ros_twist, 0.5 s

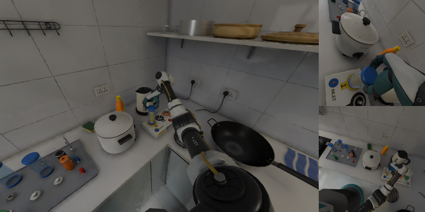R 551 -486 1001, 0 1 -100, 69 72 1, 57, tips 15 11 124, 24 83 126, 6 83 126, -10 40 66, -21 39 59. Base. Head -45 34. Camera 73 -68 1465, 56 -59 -58, -71 -71 2

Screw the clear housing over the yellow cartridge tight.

twist: {linear: {x: 0.000, y: -0.002, z: 0.000}, angular: {x: 0.00, y: 0.00, z: 0.34}}
gripper: {position: 0.038}
thumb: {thumb_x: 0.000, thumb_y: 0.009, thumb_z: 0.000}
index: {index_x: 0.000, index_y: -0.008, index_z: 0.000}
middle: {middle_x: 0.000, middle_y: -0.003, middle_z: 0.000}
ring: {ring_x: 0.000, ring_y: 0.000, ring_z: 0.000}
little: {little_x: 0.000, little_y: 0.000, little_z: 0.000}
cmd_vel: {linear: {x: 0.000, y: 0.000}, angular: {z: 0.000}}
head: {pan: 0.00, tilt: 0.00}
